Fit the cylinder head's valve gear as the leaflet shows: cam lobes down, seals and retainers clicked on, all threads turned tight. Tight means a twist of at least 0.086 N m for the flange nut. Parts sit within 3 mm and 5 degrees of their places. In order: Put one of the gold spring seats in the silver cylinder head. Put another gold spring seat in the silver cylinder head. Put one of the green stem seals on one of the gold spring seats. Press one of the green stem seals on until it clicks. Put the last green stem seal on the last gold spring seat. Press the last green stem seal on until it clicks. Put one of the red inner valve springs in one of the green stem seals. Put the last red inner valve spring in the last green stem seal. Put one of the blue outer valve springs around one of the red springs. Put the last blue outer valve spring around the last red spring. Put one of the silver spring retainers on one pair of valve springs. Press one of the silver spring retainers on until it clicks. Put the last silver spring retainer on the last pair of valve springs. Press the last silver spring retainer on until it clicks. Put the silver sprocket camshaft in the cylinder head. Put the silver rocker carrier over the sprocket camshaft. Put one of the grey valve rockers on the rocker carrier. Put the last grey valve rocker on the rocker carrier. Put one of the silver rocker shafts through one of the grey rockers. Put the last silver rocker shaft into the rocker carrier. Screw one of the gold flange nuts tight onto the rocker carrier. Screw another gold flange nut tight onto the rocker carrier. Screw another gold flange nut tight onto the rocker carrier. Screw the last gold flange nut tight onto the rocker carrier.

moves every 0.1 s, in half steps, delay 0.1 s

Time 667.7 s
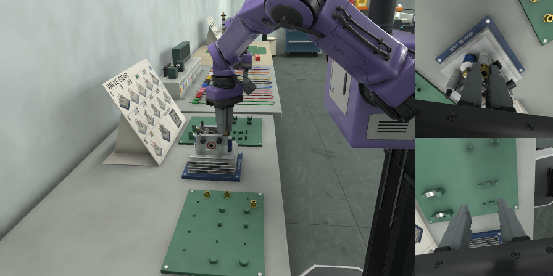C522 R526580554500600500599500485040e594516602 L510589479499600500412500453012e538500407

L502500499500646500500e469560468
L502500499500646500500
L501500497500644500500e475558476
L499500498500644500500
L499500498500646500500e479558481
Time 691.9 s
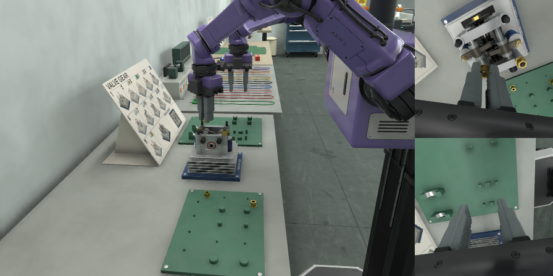C522 R526580554500600501599500485040e594516602 L497583489500600500577499436012e543495427

L483500557501396502500e517516575
L488504538501428502500
L494510518
hold
L500506500502498499500
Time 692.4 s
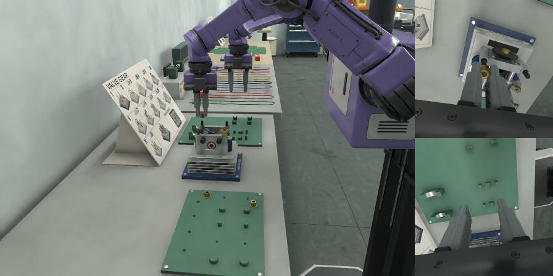C522 R526580554500600501599500485040e594516602 L494584499499600500600501497012e546498441

hold
hold
L500500500
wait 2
L501502497
L502506499
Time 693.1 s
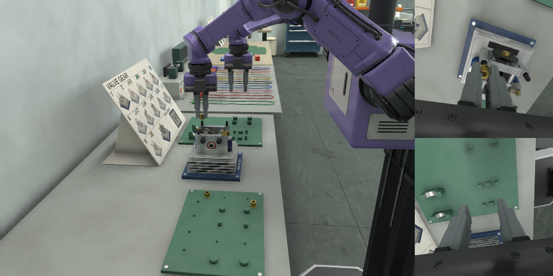C522 R526580554500600501599500485040e594516602 L494585499500600500600500498012e545498441

L500510500
L500512500
L500514500
L502516499
L502514499
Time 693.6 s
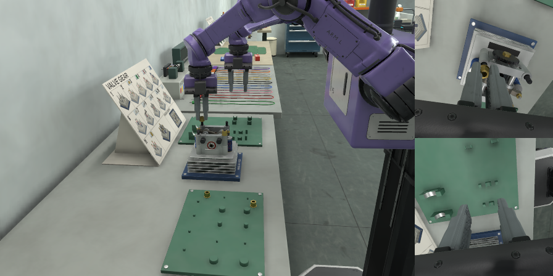C522 R526580554500600501599500485040e594516602 L494587499500600500600500498012e545499441

L499512498
hold
hold
hold
hold
